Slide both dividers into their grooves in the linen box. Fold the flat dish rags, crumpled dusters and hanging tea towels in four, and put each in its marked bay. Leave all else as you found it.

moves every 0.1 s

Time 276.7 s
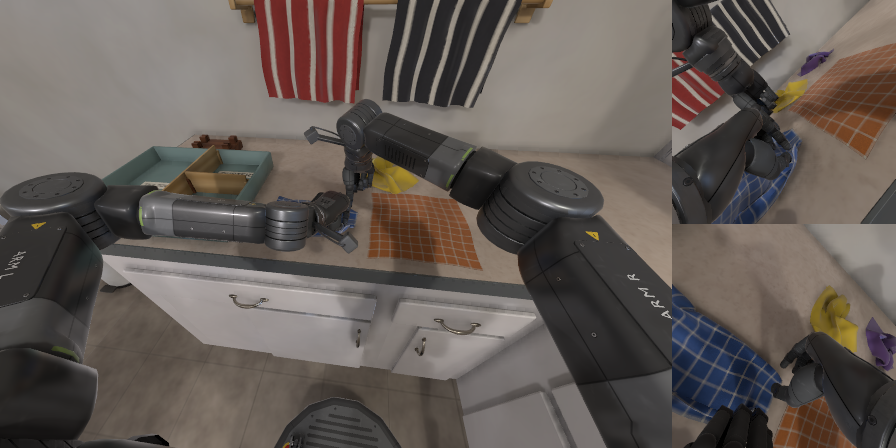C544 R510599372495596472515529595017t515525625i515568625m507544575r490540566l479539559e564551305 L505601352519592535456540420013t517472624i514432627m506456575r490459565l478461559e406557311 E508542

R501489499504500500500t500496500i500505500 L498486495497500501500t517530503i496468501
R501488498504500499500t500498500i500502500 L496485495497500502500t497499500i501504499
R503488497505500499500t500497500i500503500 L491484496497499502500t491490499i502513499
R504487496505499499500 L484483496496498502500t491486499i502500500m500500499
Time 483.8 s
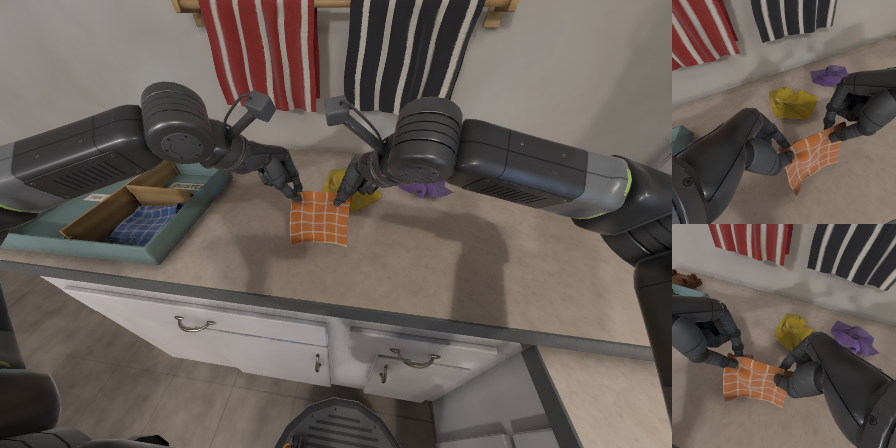C544 R503572340452588506514501599000t516540624i516556625m506545562r489543556l478542551e598548295 L481572343543590493485499401000t516461624i516445625m507455562r489457556l478458551e385547293 E508542

hold
hold
hold
hold
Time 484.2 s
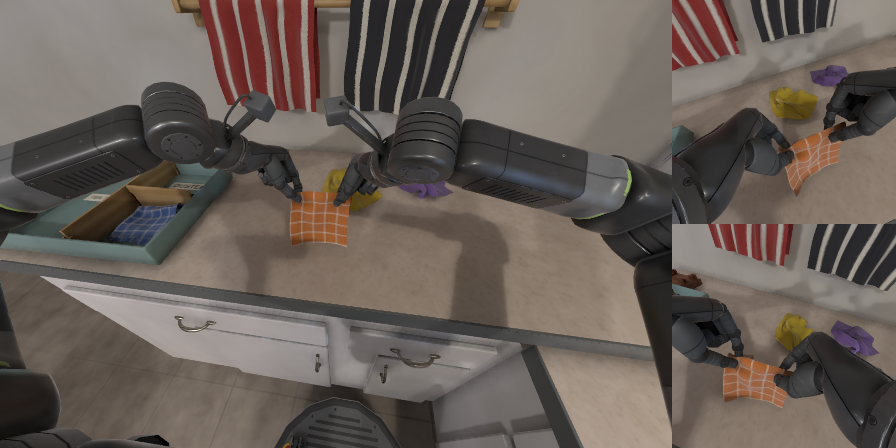C544 R503572340452588506514501599000t516540624i516556625m506545562r489543556l478542551e598548295 L481572343543590493485499401000t516461624i516445625m507455562r489457556l478458551e385547293 E508542

hold
L501499499
hold
hold
hold
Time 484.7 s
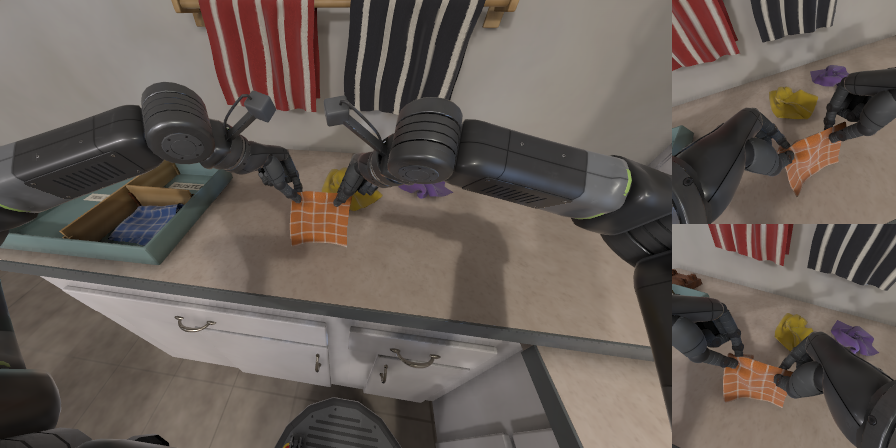C544 R503572340452588506514501599000t516540624i516556625m506545562r489543556l478542551e598548295 L481572343543590493485499401000t516461624i516445625m507455562r489457556l478458551e385547293 E508542

B499501500
B496507500
B491517500
R498498498 B485529500
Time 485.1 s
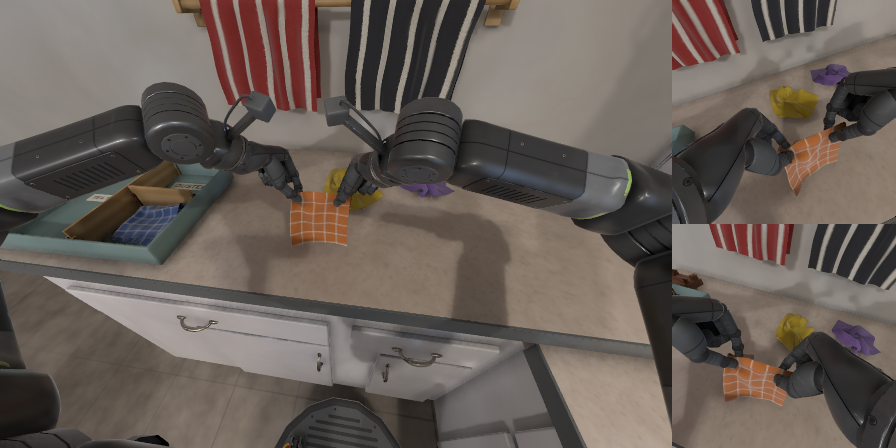C544 R502572339452587506514501599000t516540624i516556625m506545562r489543556l478542551e596548294 L481572342542590493485499401000t516461624i516445625m507455562r489457556l478458551e383547292 E508542

B479538500
B475546499
B472552499
B469557499
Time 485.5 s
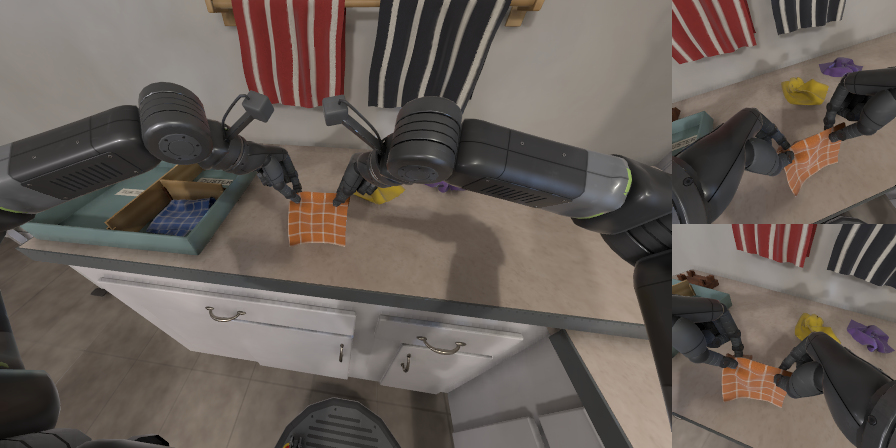C544 R502572339452588506514500599000t516540624i516556625m506545562r489543556l478542551e594548294 L480572342543590493485499401000t516461624i516445625m507455562r489457556l478458551e381547291 E508542

B468558500
B469557500
B471554500
B473551499
